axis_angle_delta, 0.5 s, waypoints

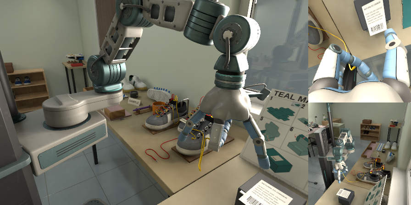R 163 -504 198, 0 0 -100, -100 -5 0, 0, tips 0 -7 128, 97 0 156, 0 8 128, -98 0 156. Base. Camera -229 -583 456, 77 54 -35, 58 -82 0

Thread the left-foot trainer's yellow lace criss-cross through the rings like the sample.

position: 11.6 5.2 -1.3; rotation: 0.01 0.00 1.00 60.6; thumb: 0.0 0.8 -0.8; index: 0.0 0.0 -0.1; middle: 0.0 -1.2 -1.2; ring: 0.0 0.0 0.0
base: 0.0 0.0 0.0
